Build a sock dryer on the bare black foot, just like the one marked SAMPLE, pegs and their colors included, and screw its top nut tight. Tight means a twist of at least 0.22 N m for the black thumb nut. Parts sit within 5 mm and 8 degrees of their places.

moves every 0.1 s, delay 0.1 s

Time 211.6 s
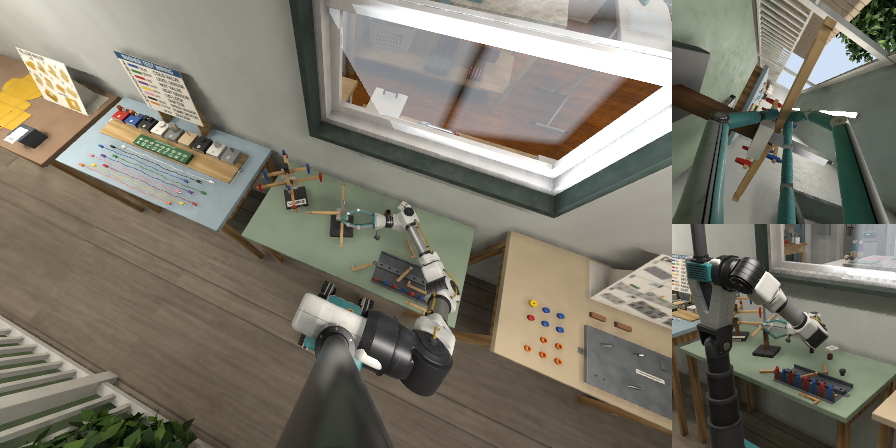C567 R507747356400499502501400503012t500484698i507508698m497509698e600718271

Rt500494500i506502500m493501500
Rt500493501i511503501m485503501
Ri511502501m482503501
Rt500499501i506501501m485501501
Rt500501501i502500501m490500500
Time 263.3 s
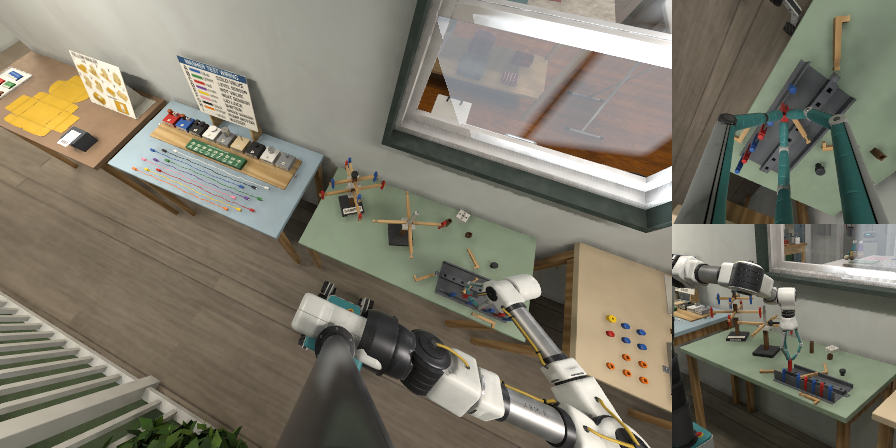C567 R647754273500600500530499595008t500491699i509506699m490506699e638645188

R448461543499446499500i486492494m514492494
R446461544499444499500
R445461544499444500500e513524542
R445461544499444500500
R445461545499444499500
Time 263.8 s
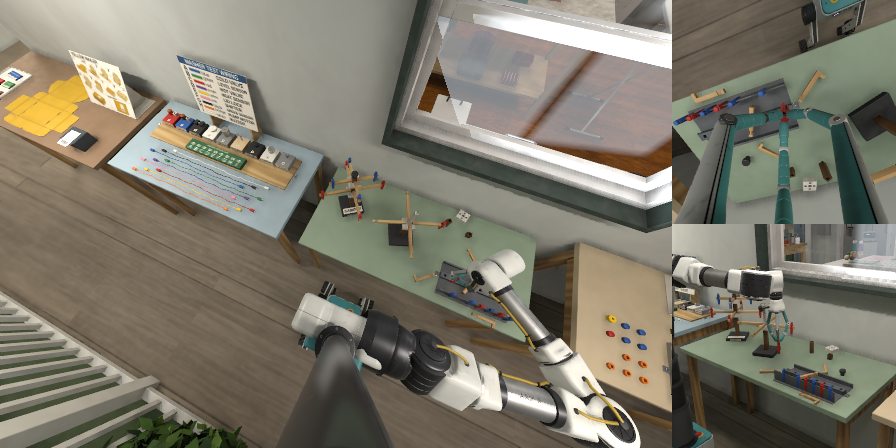C567 R628739289501600500462500593008t500491699i509506699m490506699e642653199

R446461545499444499500
R445464545499444499500
R445467545499444500500
R443473546499443500500
R442480547499443500500
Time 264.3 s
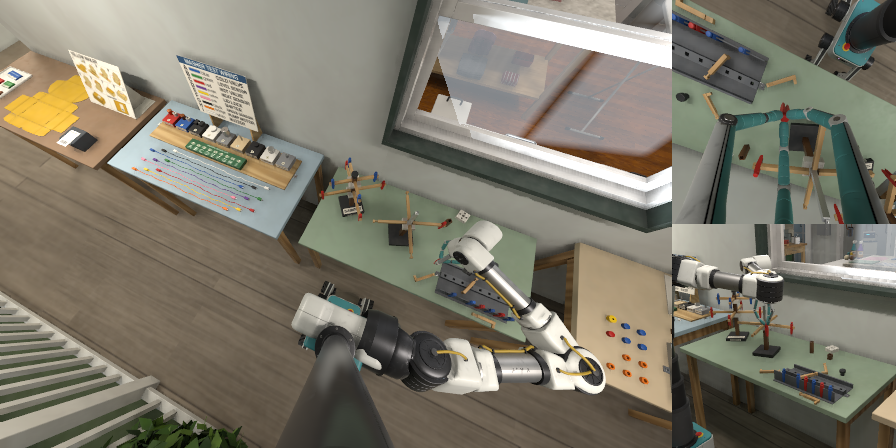C567 R607725306502600500409502542008t500491699i509506699m490506699e645662224

R441488548499443499500e486512578
R439495548499444499500e483502576
R439500549499444499500e479497574
R438504550499444499500e475498571
R438506550499444500500e470496569
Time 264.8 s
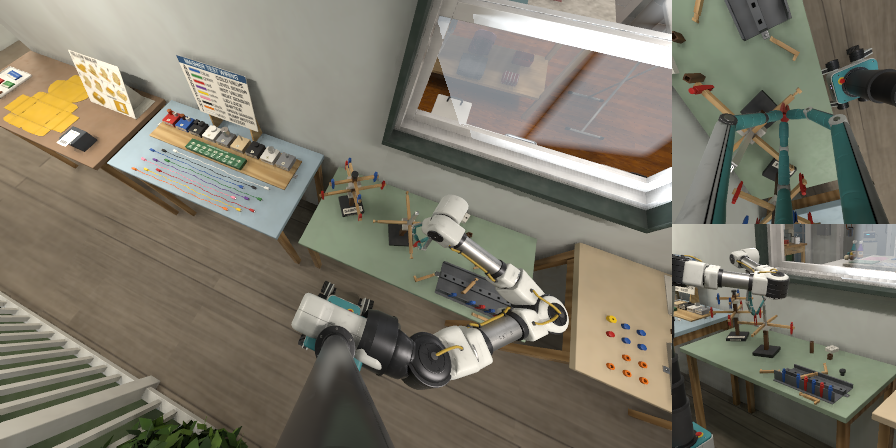C567 R584721324503600500406502467008t500491699i509506699m490506699e639665255

R438507550499444500500e467491566
R439508550499444500500e464489563
R440507548500445499500
R445507544500450499500
R452505538500456499500
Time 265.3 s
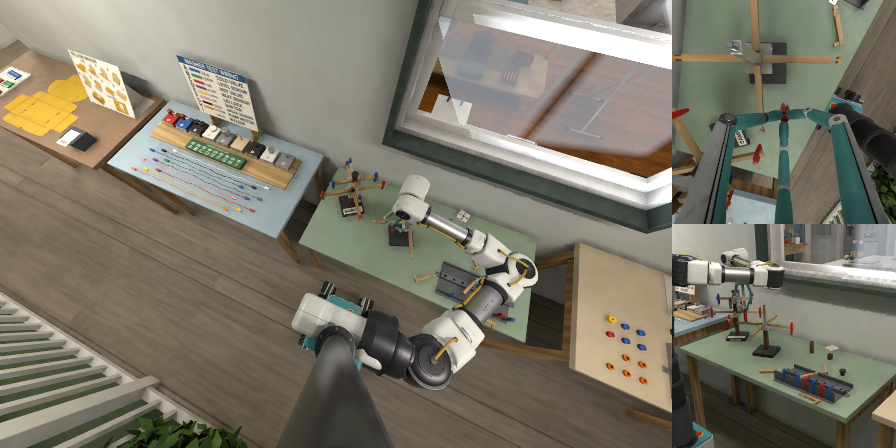C567 R561724343503600499453501412008t500491699i509506699m490506699e626663282

R464504528500467500500
R476502518500478500500
R486501510500487500500
R493500505
R496499502501497500500
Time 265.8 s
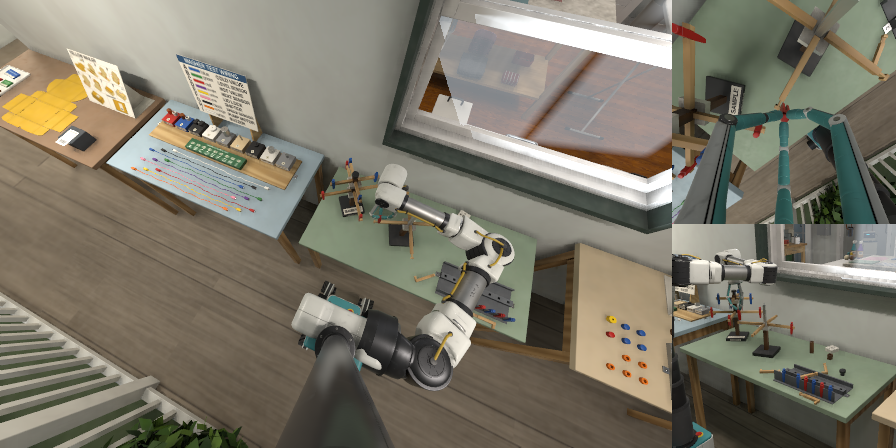C567 R549725354504600500495500400008t500491699i509506699m490506699e615662294

hold
hold
hold
hold
R498501501
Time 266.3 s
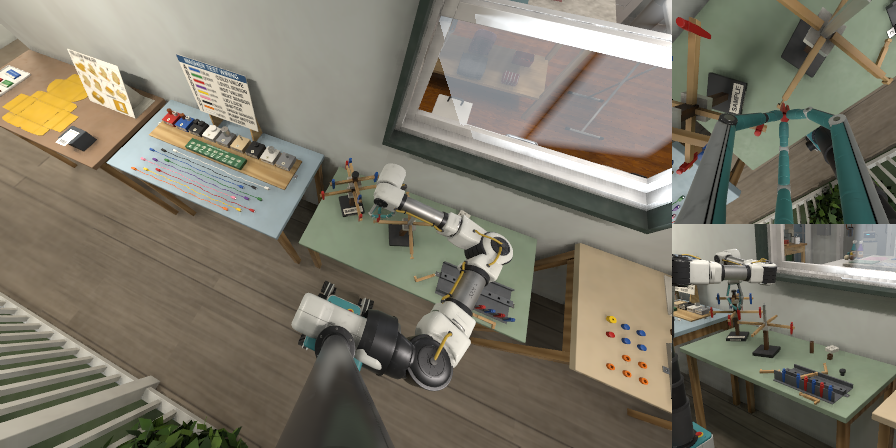C567 R548725354504600501498501400008t500491699i509506699m490506699e614662295

R497503502500502499500i486493494
R497505503499503499500
R497505504
R498503503499502499500
hold
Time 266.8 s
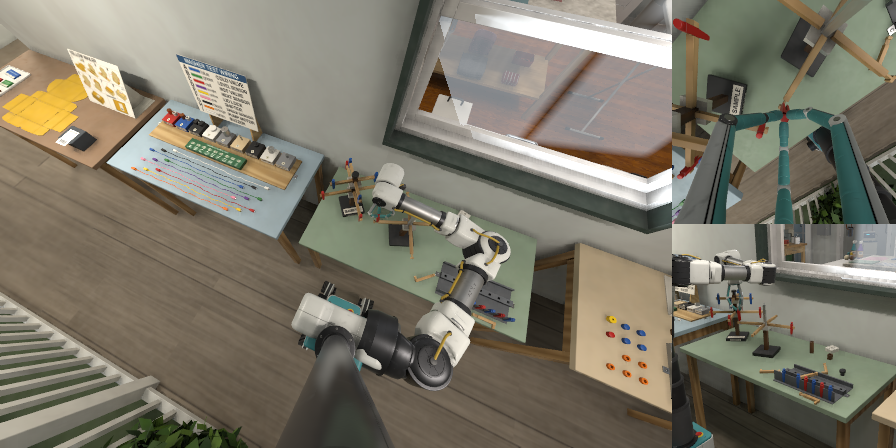C567 R547727355505600500495500400008t500491699i509506699m490506699e613663296

R498501500
R498503499
R498505499
R499508500
R499513500
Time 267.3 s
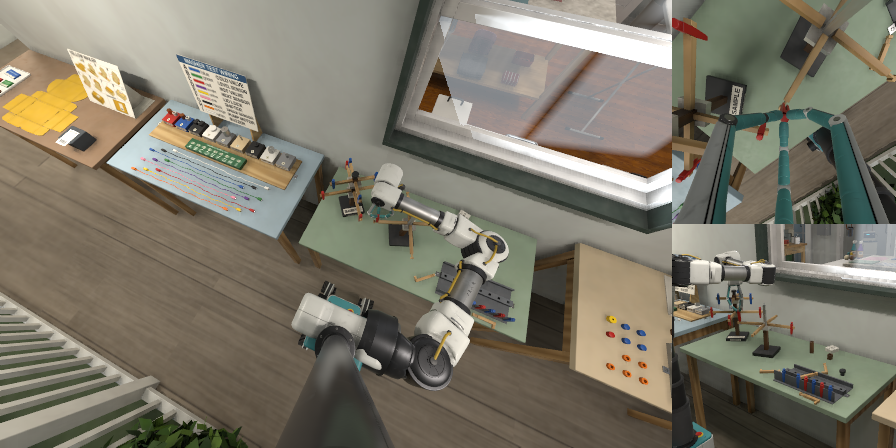C567 R547729356505600500495500400008t500491699i509506699m490506699e612663296

R499519500
R499524500
R500525500
R500522499
R500517499
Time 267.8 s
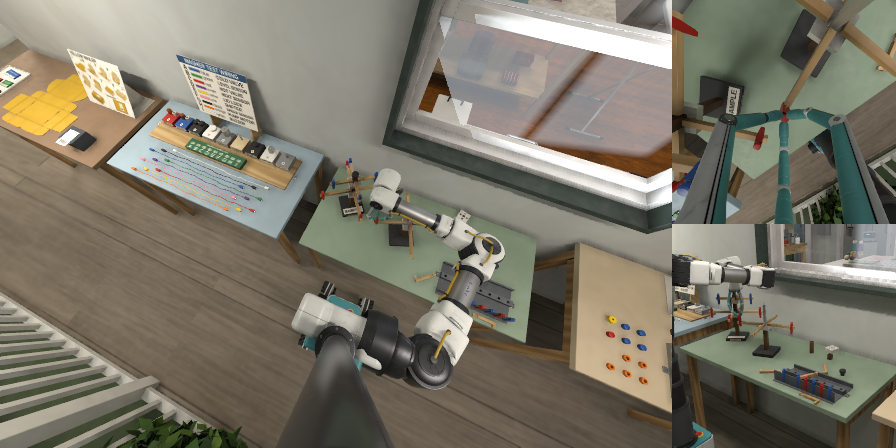C567 R547737356505600499495500400008t500491699i509506699m490506699e612667296

R499510499501500500500
hold
hold
hold
hold
Rt500505498i493497497m507496497
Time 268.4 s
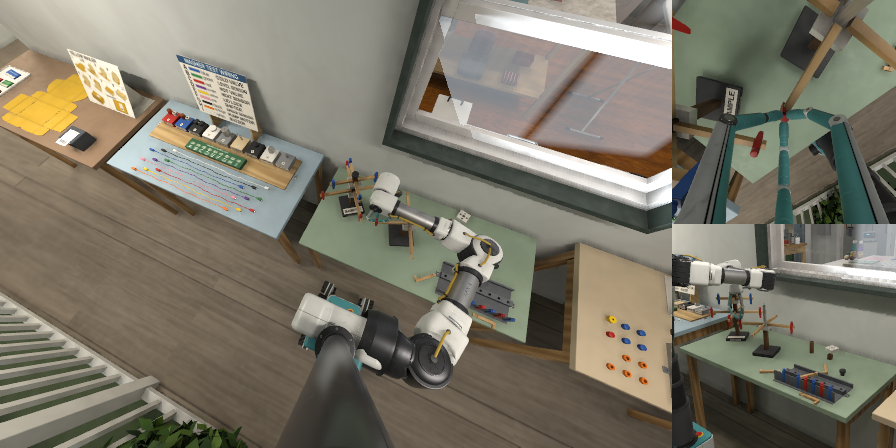C567 R548740356505600500495500400008t500491699i509506699m490506699e612670295

Rt500501500i500500501m500500501
Rt500499500i501500500m499500500
Rt500498500i501500500m499500500
Rt500498500i501501499m499501499
Rt500497500i502501500m498501500
Rt500491500i507504500m493504500
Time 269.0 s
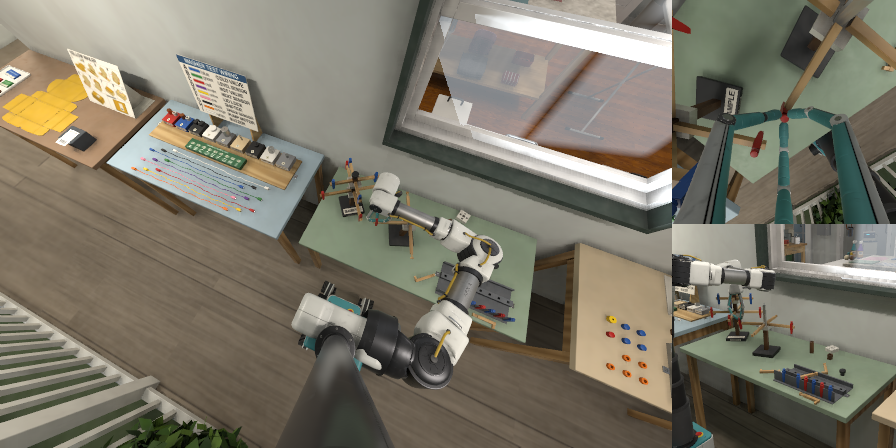C567 R548740356505600500495500400013t500489699i511507699m488507699e612670295

Rm495503500
Ri504502500
hold
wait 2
R498493500
R498487500
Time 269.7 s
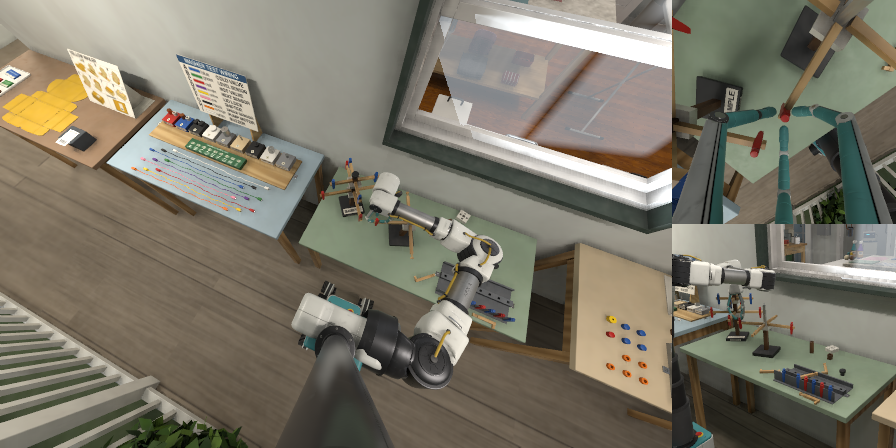C567 R548740356505600500495500400028t500480699i517510699m482510699e612670295

R499477498500502500500
R504471494500506500500t500498500i502501500m498501500
R520474482501517500500
R537482469501530500500t500498500
R551492458502540500500
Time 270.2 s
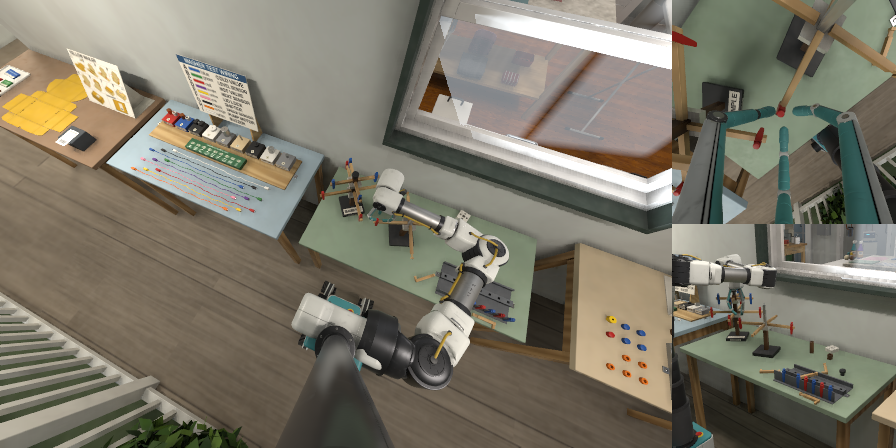C567 R551732353505600500485501401032t500478699i519511699m481511699e615666294

R559496452502546501500e548500439
R562498449502549501500e547500432
R562498448502550501500e544498427
R562499448501550501500e539496425
R562499449501550500500
